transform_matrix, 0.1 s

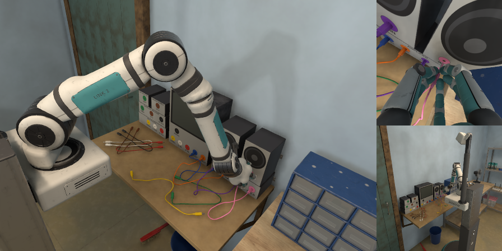R 630 -327 137, 71 -1 -71, -23 -95 -22, 16, tips 0 -16 146, 15 -5 146, 10 13 147, -8 14 147, -15 -6 147. Base. Camera -96 -623 853, 63 55 -55, 69 -72 7
matrix: 0.670 -0.229 0.706 0.630 -0.315 -0.949 -0.009 -0.327 0.672 -0.217 -0.708 0.137; gripper: 0.016; thumb: 0.000 -0.016 0.146; index: 0.015 -0.005 0.146; middle: 0.010 0.013 0.147; ring: -0.008 0.014 0.147; little: -0.015 -0.006 0.147
base: 0.000 0.000 0.000

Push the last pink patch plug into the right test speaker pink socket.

matrix: 0.671 -0.229 0.705 0.636 -0.314 -0.949 -0.009 -0.326 0.672 -0.216 -0.709 0.137; gripper: 0.014; index: 0.014 -0.005 0.147; middle: 0.009 0.013 0.147; ring: -0.013 -0.004 0.140; little: -0.007 0.010 0.140
